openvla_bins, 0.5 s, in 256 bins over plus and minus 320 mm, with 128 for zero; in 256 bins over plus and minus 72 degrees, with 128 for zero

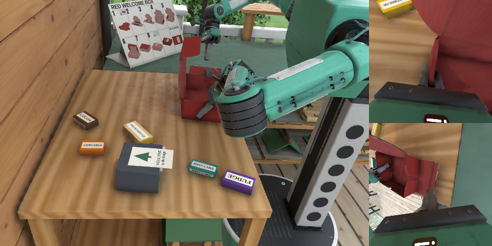R 103 -300 1380, -16 99 1, -32 -6 94, 0. L 56 -37 1103, -64 62 46, 6 -55 83, 11. Base. Camera 605, 8 -83 -55

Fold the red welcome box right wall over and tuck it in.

124 145 142 109 153 132 0 128 130 129 128 127 129 25 128 128 128
